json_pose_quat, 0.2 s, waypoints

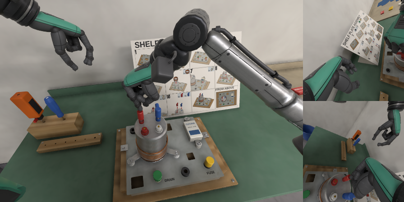R 377 133 247, 0 1 -100, 10 100 1, 0, tips 21 44 80, 17 47 124, 6 44 74, -10 40 66, -22 39 59. L 430 331 333, 0 -1 -100, -94 34 0, 26, tips 15 -26 124, 24 -67 125, 6 -67 125, -10 -40 66, -21 -40 59. Base. Head 16 34. Camera 142 24 494, 71 23 -66, 27 -96 -4
{"right": {"position": [0.377, 0.133, 0.247], "rotation": [0.002, -0.048, -0.999, -0.004], "gripper": 0.000, "thumb": [0.021, 0.044, 0.080], "index": [0.017, 0.047, 0.124], "middle": [0.006, 0.044, 0.074], "ring": [-0.010, 0.040, 0.066], "little": [-0.022, 0.039, 0.059]}, "left": {"position": [0.430, 0.331, 0.333], "rotation": [0.003, 0.573, -0.819, 0.002], "gripper": 0.026, "thumb": [0.015, -0.026, 0.124], "index": [0.024, -0.067, 0.125], "middle": [0.006, -0.067, 0.125], "ring": [-0.010, -0.040, 0.066], "little": [-0.021, -0.040, 0.059]}, "base": [0.000, 0.000, 0.000], "head": [0.280, 0.595]}

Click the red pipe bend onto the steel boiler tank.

{"right": {"position": [0.381, 0.113, 0.273], "rotation": [0.001, -0.047, -0.999, 0.000], "thumb": [0.022, 0.045, 0.081], "index": [0.015, 0.054, 0.126]}, "left": {"position": [0.431, 0.332, 0.334]}, "head": [0.282, 0.595]}
